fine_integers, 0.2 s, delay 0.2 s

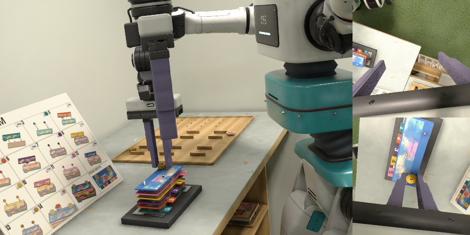R 438 30 97, -1 0 -100, 93 -36 -1, 24. L 426 397 291, 0 0 -100, 0 100 0, 128. Base. Camera 447 1102 462, -5 -97 -23, -99 8 -11
43800,3023,9675,-25870,-17781,133,2409,42631,39681,29082,-6,31407,13,12800,0,0,0

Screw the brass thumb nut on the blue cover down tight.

43899,3032,9570,-31022,-4875,84,1866,42643,39706,29013,-10,31412,6,12800,-18,2,4
